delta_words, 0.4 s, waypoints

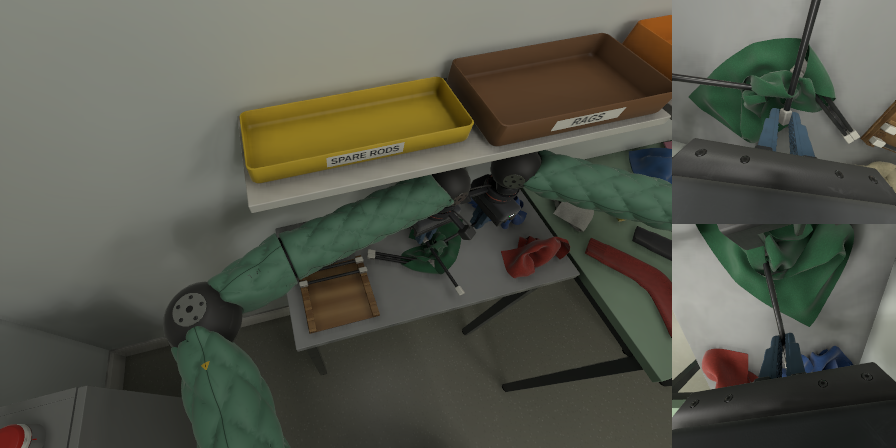R 344 692 428, 0 100 0, -43 0 90, 7. L 204 701 392, 0 100 0, -91 -1 -41, 15. Base. Camera 748, -2 85 52, 100 3 0

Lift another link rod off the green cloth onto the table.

R right 0 tipaway 0 close 1 L left 7 near 3 close 8 B500500500
